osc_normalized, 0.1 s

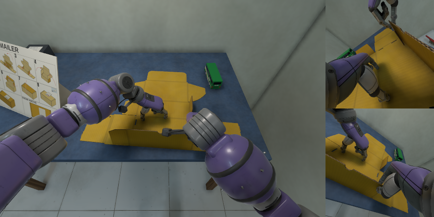R 404 -96 85, -7 -1 -100, 98 -18 -6, 0, tips 12 40 122, 17 54 124, 7 45 63, -10 43 56. L 529 34 16, 1 0 -100, -10 100 0, 56, tips 15 3 124, 15 -93 125, 6 -44 74, -10 -40 66. Base. Head 0 52. Camera 134 -1 583, 62 0 -79, 0 -100 0

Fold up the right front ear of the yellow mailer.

[-0.007, 0.002, 0.001, 0.001, -0.005, 0.015, 1.00, 0.000, 0.000, 0.000, 0.000, 0.000, 0.000, 0.000, 0.000, 0.000, 0.000, 0.000, 0.000, 0.000, 0.000, 0.000, 0.000, 0.000, 0.000, 0.15, 0.000, -0.007, 0.000, 0.003, 0.008, 0.002, 0.000, 0.000, 0.000, 0.000, 0.000, 0.000, 0.000, 0.000, 0.000, 0.000, 0.000]
